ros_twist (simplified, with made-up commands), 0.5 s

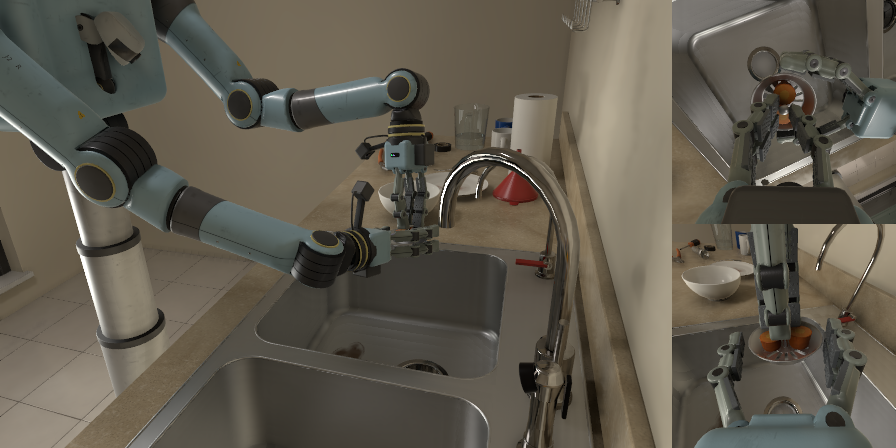R 605 94 299, 39 90 -19, 92 -37 14, 86. L 600 97 318, 8 -27 -96, -38 -90 22, 12. Camera 780 -700 675, -34 85 -40, 94 35 -6

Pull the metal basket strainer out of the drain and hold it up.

right_twist: {linear: {x: 0.007, y: 0.007, z: -0.002}, angular: {x: 0.00, y: 0.00, z: 0.00}}
right_gripper: {position: 0.088}
left_twist: {linear: {x: 0.004, y: 0.000, z: -0.008}, angular: {x: 0.00, y: 0.00, z: 0.00}}
left_gripper: {position: 0.008}
